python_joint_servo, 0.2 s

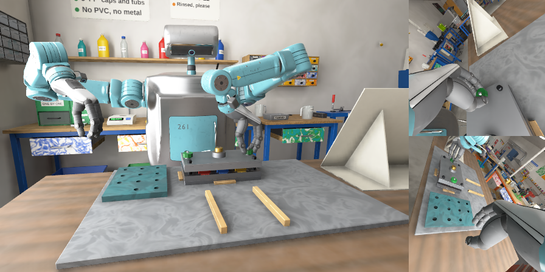R joints 141 85 -112 120 111 -68 -14, 428 -315 1036, 0 0 -100, 65 76 0, 34, tips 15 22 124, 23 71 125, 6 71 125. L joints 122 14 -108 101 114 -112 -172, 422 129 969, -1 0 -100, 29 -96 -1, 19, tips 20 -29 124, 24 -64 126, 4 -61 125. Torso joints 232. Base. Camera 1033 -118 1136, -96 18 -19, 18 98 0
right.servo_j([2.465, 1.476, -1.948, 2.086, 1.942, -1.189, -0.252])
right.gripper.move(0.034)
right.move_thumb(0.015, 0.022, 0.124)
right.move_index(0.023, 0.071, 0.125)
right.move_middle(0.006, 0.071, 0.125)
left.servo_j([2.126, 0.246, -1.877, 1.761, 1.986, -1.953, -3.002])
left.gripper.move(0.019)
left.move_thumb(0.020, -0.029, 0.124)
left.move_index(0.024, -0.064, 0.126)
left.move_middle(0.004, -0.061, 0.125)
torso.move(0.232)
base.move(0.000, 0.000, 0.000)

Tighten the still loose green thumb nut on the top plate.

right.servo_j([2.462, 1.475, -1.950, 2.086, 1.940, -1.186, -0.253])
right.move_index(0.024, 0.072, 0.126)
left.servo_j([2.135, 0.244, -1.892, 1.759, 1.992, -1.937, -3.005])
left.gripper.move(0.003)
left.move_thumb(0.012, -0.058, 0.112)
left.move_index(0.021, -0.044, 0.119)
left.move_middle(0.005, -0.049, 0.119)
